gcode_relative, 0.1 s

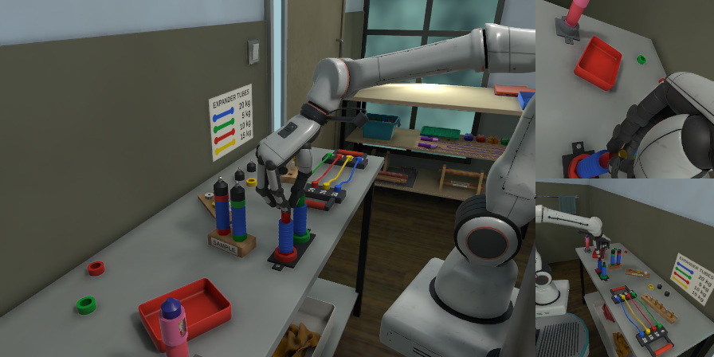R 428 206 153, 3 -6 -100, 41 91 -4, 3, tips 21 50 176, 34 72 177, 9 77 178, -14 61 79, -31 59 72. Base. Camera -74 828 567, 61 -68 -41, -75 -66 -1

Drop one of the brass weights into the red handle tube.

G91 G1 X-0.1 Y-0.2 Z1.2 A0.0 B0.0 C0.0 S0.0
M100 (thumb) 0.0 -3.0 1.0
M100 (middle) 1.0 2.0 1.0
